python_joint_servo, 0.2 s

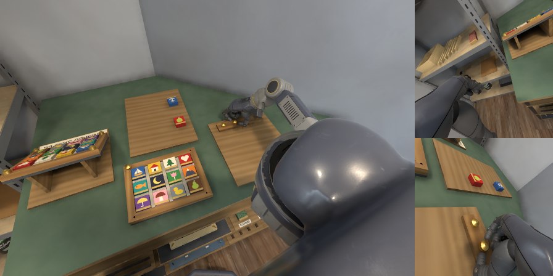R joints 92 57 -72 70 85 -66 -53, 438 -532 17, 6 2 -100, 94 32 7, 15, tips 17 25 106, 17 68 108, 6 43 74, -10 40 66, -22 39 59. L joints 88 62 -55 126 68 -99 19, 373 341 204, 0 0 -100, -100 0 0, 96, tips 15 12 123, 21 -106 124, 4 -106 125, -13 -107 122, -28 -104 102. Torso joints 583. Base. Head -43 49. Camera 88 -53 591, 48 -45 -75, -68 -73 0
right.servo_j([1.612, 1.003, -1.264, 1.225, 1.489, -1.158, -0.929])
right.gripper.move(0.015)
right.move_thumb(0.017, 0.025, 0.106)
right.move_index(0.017, 0.068, 0.108)
right.move_middle(0.006, 0.043, 0.074)
right.move_ring(-0.010, 0.040, 0.066)
right.move_little(-0.022, 0.039, 0.059)
left.servo_j([1.530, 1.090, -0.953, 2.193, 1.190, -1.730, 0.338])
left.gripper.move(0.096)
left.move_thumb(0.015, 0.012, 0.123)
left.move_index(0.021, -0.106, 0.124)
left.move_middle(0.004, -0.106, 0.125)
left.move_ring(-0.013, -0.107, 0.122)
left.move_little(-0.028, -0.104, 0.102)
torso.move(0.583)
base.move(0.000, 0.000, 0.000)
head.move(-0.747, 0.855)

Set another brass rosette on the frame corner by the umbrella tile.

right.servo_j([1.610, 1.000, -1.265, 1.221, 1.489, -1.156, -0.933])
right.gripper.move(0.008)
right.move_thumb(0.018, 0.030, 0.106)
right.move_index(0.018, 0.063, 0.108)
right.move_ring(-0.010, 0.040, 0.065)
right.move_little(-0.021, 0.039, 0.059)
left.servo_j([1.528, 1.092, -0.952, 2.193, 1.191, -1.731, 0.340])
base.move(0.000, 0.000, 0.001)
head.move(-0.744, 0.855)
